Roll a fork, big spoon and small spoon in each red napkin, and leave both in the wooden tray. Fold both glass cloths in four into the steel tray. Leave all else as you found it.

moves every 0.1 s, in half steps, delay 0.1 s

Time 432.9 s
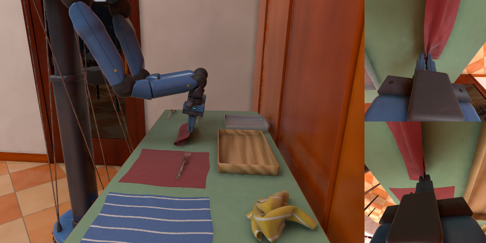C516 R511596543483598502598517487003e444536520 L517596600483598502402483513007e449541612

R527526497501500509500 L525526496501500509500
R524526498500500506500 L524526498501500509500
R522524497500500506500 L520524498502500507500
R518520498500500506500 L516520497501500504500
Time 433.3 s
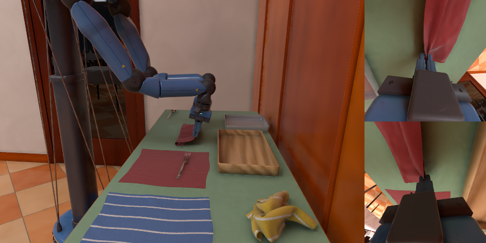C516 R516602542476597503596524487003e454531521 L522602600476597503404476513007e458537610

R513514498501500504500 L511514498501500504500
L506506500
hold
hold
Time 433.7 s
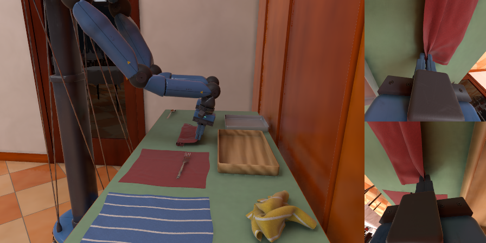C516 R518604542474597503596526487003e458528522 L524604599474596504404474512007e461536610

hold
hold
R502504501501500498500 L503504499499500497500
R504508499 L505508498
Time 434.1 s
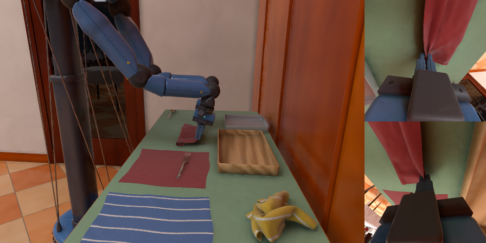C516 R518605542475597503596525487003e458528522 L524605599475597503404475513007e461536610

R505510498499500497500 L507510498499500496500
R509510499499500496500 L509510499
R509510499499500496500 L508510501499500496500
R507510498499500496500 L511508500499500496500
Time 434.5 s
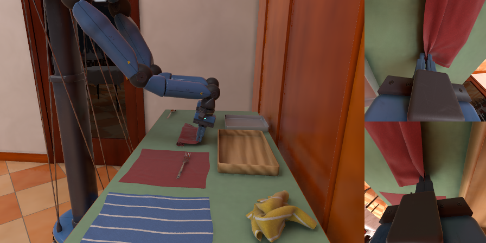C516 R520607542477597503596523487003e459528522 L526607599478597503403477513007e462536610

R506506500499500496500 L506508500499500496500
R504504499501500498517 L504506499499500497513
R502502501501500498500
R500500500
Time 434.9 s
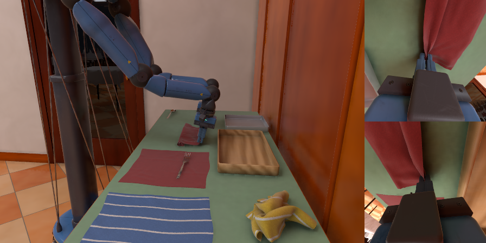C516 R521608542479598503597521487003e459528522 L527609599479598502403479513007e462535610

R498500499
hold
hold
hold
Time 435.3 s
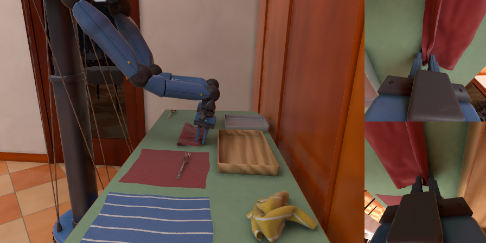C516 R521608542480598503597521487020e459528522 L527608599479598502403479513020e462535610

hold
R503488499500500500503 L503488499501500498503
R504476499500500500506 L504474499501500498506
R505468498 L504466501
R505464498500500500504 L506464502499500502504
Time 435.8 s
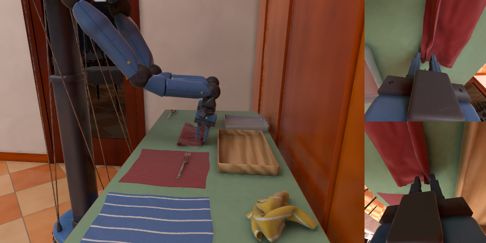C516 R522604542480598503597520487026e458528522 L528604599480598502403480513026e462536610

R503466497 L506468500
R501472498500500500508 L504474501500500500509
R494482498 L495480502501500498500
R484488498499500497509 L483486505501500496508
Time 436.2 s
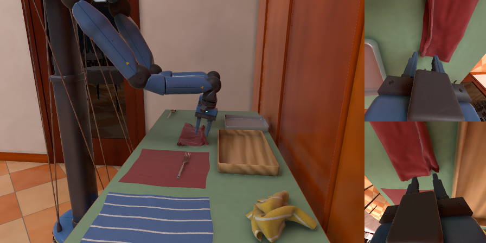C516 R522598541480598503597520487038e457529521 L529598599480598502403480513039e462535610

R470490500499500491500 L472490507499500491500
R459492503498500489508 L463492510498500489508
R450492504498500487500 L454492511498500487500
R448492503498500487508 L452494511498500487509
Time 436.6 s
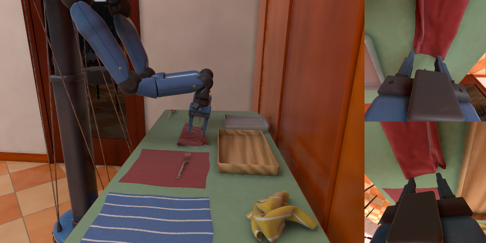C516 R515596541487599502598513487055e448535520 L522596601487599502402487513055e453539611

R449496501498500487500 L452494509498500487500
R453498502498500487509 L457496508498500487508
R461498503498500489500 L465498509500500489500
R472498501498500493500 L474498508498500493500
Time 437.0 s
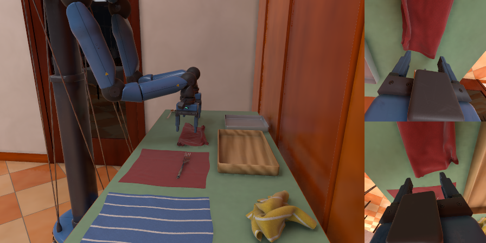C516 R503595542499600500599501487072e429542516 L511595603498600500401498513072e434544614

R485498501 L486498504
hold
R500502500500500500500
hold
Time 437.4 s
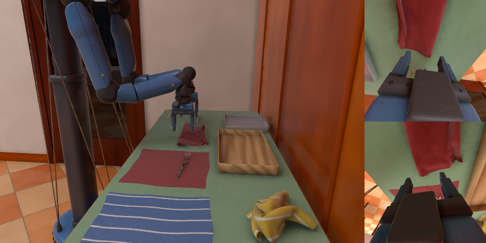C516 R501595542500600500599500487072e426542516 L510595604500600499401500513072e431544615

R500502500500500500496 L498502499
R497510497 L497512501501500498500
R493520495500500500493 L496522505
R491530495 L497530508
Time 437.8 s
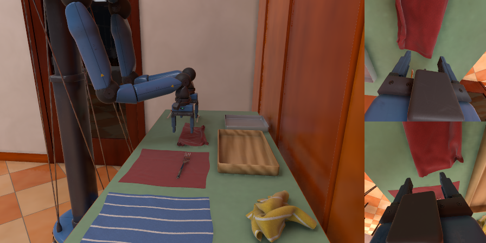C516 R501597542500600500599500487071e426543516 L509597604500600500401500513072e431544615

R494536494500500500497 L497536508500500500496
R494536494 L497536508
R495532496 L498532506
R496526499 L499526502
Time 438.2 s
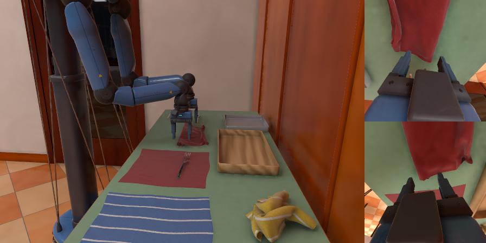C516 R499604540500600500599500487062e424543515 L509604606500600500401500513072e430544615

R498522499 L500522500
R500520500 L500518500
R500516500 L500516500
R500512500 L500512500
